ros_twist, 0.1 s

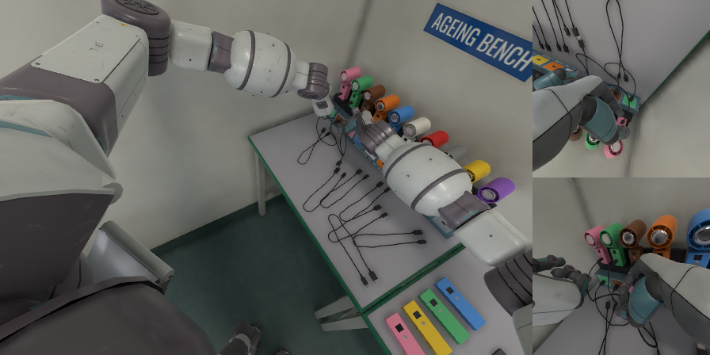R 841 161 110, 18 69 -71, 97 -25 0, 0, tips 24 49 133, 28 65 136, 9 56 78. L 882 273 187, 93 26 -24, 7 52 85, 11, tips 21 -35 153, 23 -80 155, 9 -54 93. Base. Camera 108 39 743, 48 31 -82, 54 -84 0

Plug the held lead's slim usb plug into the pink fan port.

right_twist: {linear: {x: -0.041, y: 0.047, z: 0.087}, angular: {x: 0.25, y: 0.02, z: 0.00}}
right_gripper: {position: 0.000}
right_thumb: {thumb_x: 0.000, thumb_y: 0.000, thumb_z: 0.000}
right_index: {index_x: 0.000, index_y: 0.000, index_z: 0.000}
right_middle: {middle_x: 0.000, middle_y: 0.000, middle_z: 0.000}
left_twist: {linear: {x: -0.053, y: 0.040, z: -0.030}, angular: {x: -0.91, y: 0.29, z: 0.97}}
left_gripper: {position: 0.011}
left_thumb: {thumb_x: 0.000, thumb_y: 0.000, thumb_z: 0.000}
left_index: {index_x: 0.000, index_y: 0.000, index_z: 0.000}
left_middle: {middle_x: 0.000, middle_y: 0.000, middle_z: 0.000}
cmd_vel: {linear: {x: 0.000, y: 0.000}, angular: {z: 0.00}}
